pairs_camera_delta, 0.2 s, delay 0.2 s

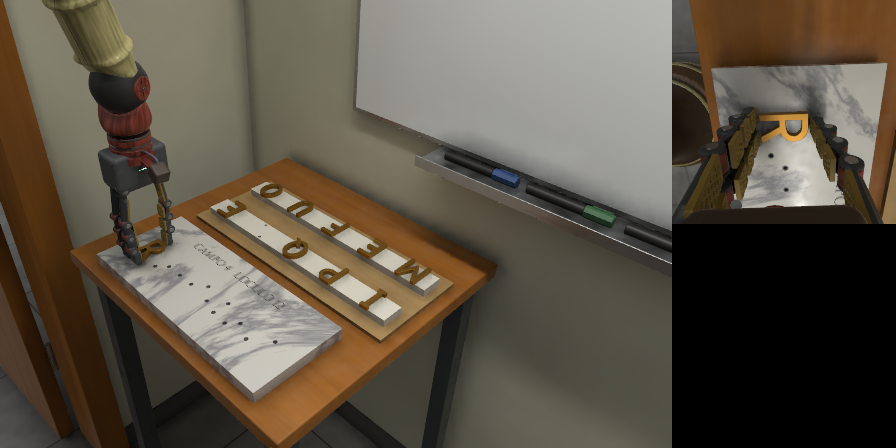R -318 30 995, -2 83 55, 69 -39 62, 54. Camera 633, 2 -83 -56

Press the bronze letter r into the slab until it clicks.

position x=+0 y=-3 z=-2 grip=+11
